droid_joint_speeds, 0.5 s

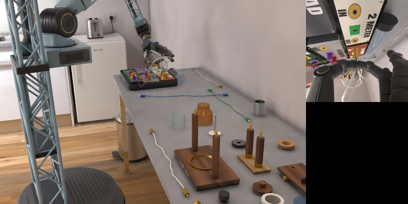R joints -32 58 3 87 -44 70 83, 691 219 119, 5 -72 -70, 94 -21 28, 0, tips 0 -13 159, 30 94 176, 0 7 161, -30 95 176. Torso joints 574. Base. Camera -250 -1659 599, 41 85 -33, 90 -44 -3

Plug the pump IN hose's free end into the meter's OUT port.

[0.00, 0.00, 0.00, 0.00, 0.00, 0.00, 0.00, 1.00, 0.000, -0.009, 0.004, 0.000, 0.004, -0.002, 0.000, 0.010, 0.006, 0.000, 0.004, -0.002, 0.000, 0.000, 0.000, 0.000]
